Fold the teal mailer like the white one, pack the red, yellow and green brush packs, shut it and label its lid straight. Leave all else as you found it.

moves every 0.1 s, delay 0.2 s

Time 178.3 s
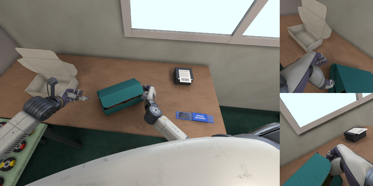C556 R502648360437546563567491573002t515536624i521553626m504551624r488552620l472581609e572628252 L424632338564568535569469435060t515491624i521415625m504416625r487415622l473413609e375592229 E486557

L511509524492516495500
L512509525492516495500
L511509524492516495500
L511509524492516495500
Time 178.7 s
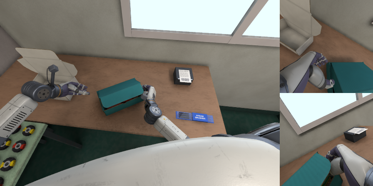C556 R502648360437546563568491573002t515536624i521553626m504551624r488552620l472581609e572628252 L427633346575565511549455425060t515491624i521415625m504416625r487415622l473413609e376591243 E486557

L511510524492516495500
L512510525492516495500
L514510525492515495500
L516512524493513496500
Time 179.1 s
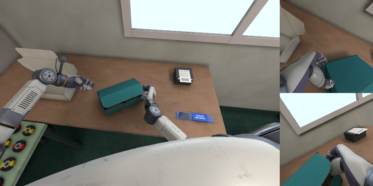C556 R502648360437546563568491573002t515536624i521553626m504551624r488552620l472581609e572628252 L432636356580558485527443422060t515491624i521415625m504416625r487415622l473413609e384593262 E486557

L526515523496509498500
L536519522
L542521522
L542521521
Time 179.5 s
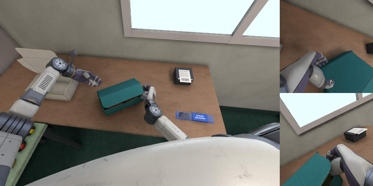C556 R502648360437546563567491573002t515536624i521553626m504551624r488552620l472581609e572628251 L440641365579550464508435425060t515491624i521415625m504416625r487415622l473413609e399591281 E486557

L529515514500499500500
L511507506
Rt500504499
hold
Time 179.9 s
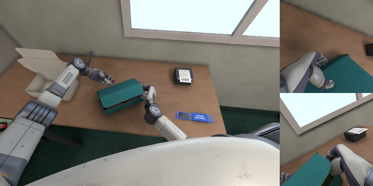C556 R502648360437546563567491573002t515536624i521553626m504551624r488552620l472581609e571628251 L456649373578550464507434425060t515491624i521415625m504416625r487415622l473413609e414592290 E486557

hold
hold
Rt500503499i499496499 L502505498500501500500
R497504500t500501500i500499500 L504508495
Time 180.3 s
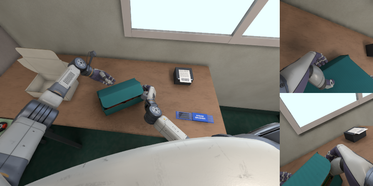C556 R502648360437546563567491573002t516535624i521553626m504551624r488553620l472581609e572628252 L456649373579551464508435425060t515491624i521415625m504416625r487415622l473413609e414592291 E486557

Rt500498500i500502500m500502500r500502500l500502500 L504508494500501500500
Rt500496500i500505500m500504500r500504500l500504500 L502506496
R498503501t500492500i500510500m500511501r500508500l500507500
R499504499t500481500i500519499m500517500r499521501l500515496 Lt499500500
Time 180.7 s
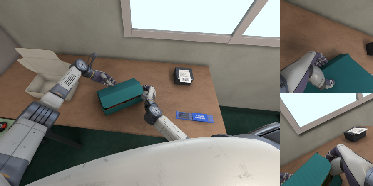C556 R502648360437546563567491573003t516535625i521555626m504552624r488553620l472582609e572628252 L458651371578551463507435425060t515491624i521415625m504416625r487415622l473413609e414593290 E486557

R504504493t499481500i500522498m500520501r499530501l500514495 Lt498499500
R510504486t499488500i500516499r500520501l500508497
R519503487i500507500m500511500r500507500l500500501
R526500494m500506500l500496502 Lt498498500
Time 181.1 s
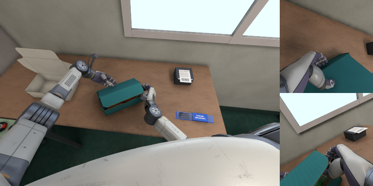C557 R503650359437546563567491574039t515518625i521574625m504569625r487574621l472597606e572628250 L458652371578550463507434425061t516492624i521415625m504416625r487415622l473413609e415594289 E486557

R534496504l500494503e530491501 Lt497498500
R536492509500499498500l500492503
R522488499501495493500
R504487485501491488500l500491501
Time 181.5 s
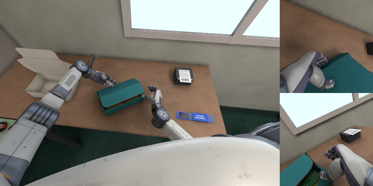C556 R513650356437546562567491574052t515514625i521581625m504580625r487581621l472595607e581625247 L458652371578550463507434425060t516491624i521415625m504416625r487415622l473413609e415594289 E486557

R495486477502490485500l501493500
R494485477502490484500l500496499
R494486477502489485500l500501499e524487507 Lt497498500
R494486478502489485500
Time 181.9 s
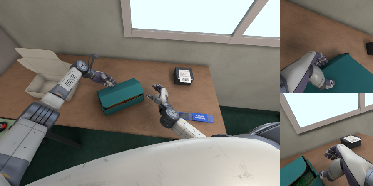C556 R518644352439555557557480580052t515514625i521581625m504580625r487581621l473582610e593621248 L458652371578550463507434425061t516491624i521415625m504416625r487415622l473413609e415594289 E486557

R494486478502489485500
R494486478501489486500
R493486477501489485500 Lt497497500
R491487478502489485500
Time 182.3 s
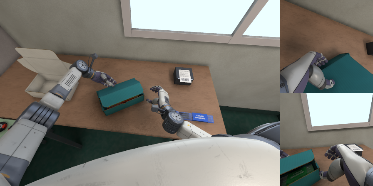C557 R516639342444567550538467587052t515514625i521581625m504580625r487581621l473583609e602615250 L458652371578550463507434425061t515491624i521415625m504416625r487415622l473413609e414594289 E486557

R482491482502489485500e501500515
R473494487502490485500e489508519 Le497498500
R468496489502490485500
R468497489502489486500
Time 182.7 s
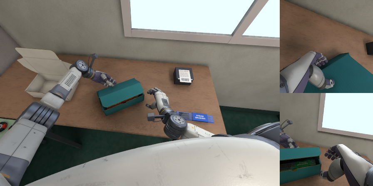C556 R511634332453577543515459590052t515514625i521581625m504580625r487581621l473583609e606613255 L458651371578550463507434425060t515491625i521415625m504416625r487415622l473413609e414594289 E486557

R468497488502489486500
R469497488501489485500 Lt497497499
R468497488501489485500e470514521
R468496488502489485500e468512521
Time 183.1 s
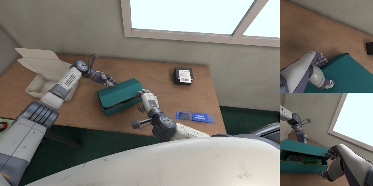C556 R499633327464584540492455589052t515514625i521581625m504580625r487581621l473583609e597619262 L458652371578550463507434425061t515491625i521415625m504416625r487415622l473413609e414593290 E486557

R468497489502490485500e466511518
R470497489502490486500 Lt497496500
R481498492501493491500
hold
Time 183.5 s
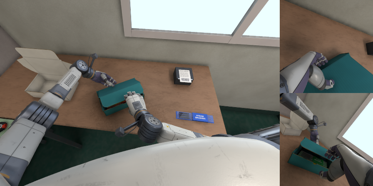C557 R486631322478590537469457585052t515514625i521581625m504580625r487581621l473583609e583624270 L458652371578550463507434425060t515491624i521415625m504416625r487415622l473413609e414593289 E486557

R500500500
hold
R499501502
R495506510 L500501498
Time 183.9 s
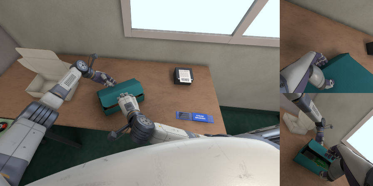C556 R481631320483591537460459582052t515514625i521581625m504580625r487581621l473583609e577625272 L458652371578550463507434425060t515490624i521415625m504416625r487415622l473413609e414593290 E486557

R492512517 L501501497
R494517514503500502500 L501501497
R498521506507500504500 L501501497t497499501
R501523501510500505500e513499489
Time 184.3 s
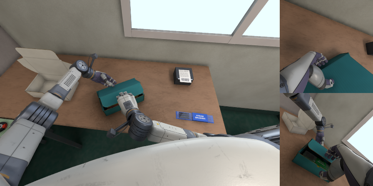C556 R479634324483591537460459582052t515514625i521581625m504580625r487581621l473583609e576625274 L458651371578550463507434425058t515489624i521415625m504416625r487415622l473413609e413593289 E486557

R500522501511500505500e511499489 Lt497501500
R498521504512500506500e507499489
R497520506513500506500e503500490 Lt499503500
R496517509513500506500 Lt499503500
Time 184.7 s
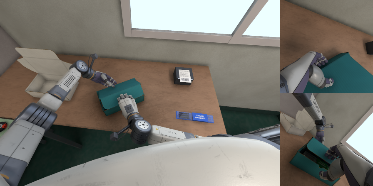C556 R478642326477584549464446576052t515514625i521581625m504580625r487581621l473583609e580625270 L458651370578551463507435425056t514487625i521415625m504416625r487415622l473413609e412594288 E486557

R495514511513500506500i500499500 Lt500503500
R494512514513500506500
R493511515513500506500 Lt501502500
R492508518512500506500i499501501
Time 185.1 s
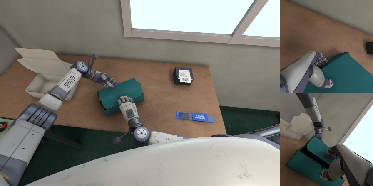C556 R476648330470571564469430564051t515514625i521580625m504580625r487581621l473583609e581625267 L458651370578551463507435425060t513490625i521415625m504416625r487415622l473413609e412594288 E486557

R492505518511500506500
R494502514508501504500 Lr500501500
Ri500504500 Lt500498500i500502500m500501500l500504500
Rm500501500 Lt500493500i500504500m500502500l500501500
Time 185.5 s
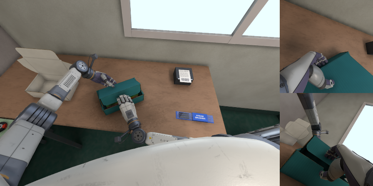C556 R473651336464555575476417550050t515514625i521578625m504580625r487581621l473583609e576626270 L458651370578551463507435425061t515492625i521415625m504415625r488414621l473413609e412594288 E486557

Ri500505500 L501501499l500499500
Ll500504500
R500501502i500505500 Lt499498500
R501510500501500501500 L501507499t499500500i500499500
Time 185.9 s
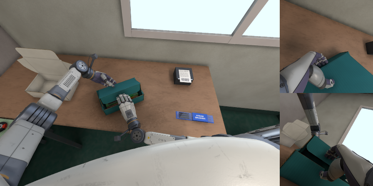C556 R473651337464553577477415547051t515514625i521578625m504580625r487581621l473583609e575626271 L458651370578551463507435425058t516490625i521419625m504415625r488414621l473414609e412594288 E486557

R502519498502500501500i501505500 L501512499m500501500
R503522495502501501500 L501517499t499500500i500498500
R504519493i501501501 L501518499
R503511495 L501513499t497493500i500501500m500502500
